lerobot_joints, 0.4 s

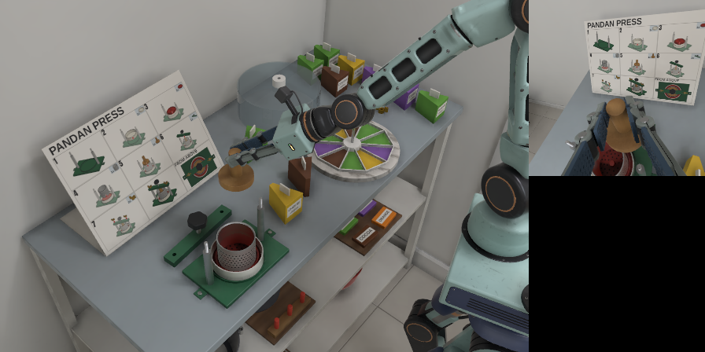R joints 36 10 52 131 29 -15 146, 581 122 1140, 80 17 -57, 21 -98 1, 27. Torso joints 408. Base. Camera 125 907 1941, 32 -65 -69, -89 -45 0
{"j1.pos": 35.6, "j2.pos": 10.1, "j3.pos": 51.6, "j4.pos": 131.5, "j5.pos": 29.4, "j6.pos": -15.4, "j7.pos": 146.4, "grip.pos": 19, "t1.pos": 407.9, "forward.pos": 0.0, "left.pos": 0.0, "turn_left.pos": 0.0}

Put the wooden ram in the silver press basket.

{"j1.pos": 25.0, "j2.pos": 20.7, "j3.pos": 50.4, "j4.pos": 136.8, "j5.pos": 31.7, "j6.pos": -31.8, "j7.pos": 143.7, "grip.pos": 13, "t1.pos": 407.7, "forward.pos": 0.1, "left.pos": 0.0, "turn_left.pos": 0.0}
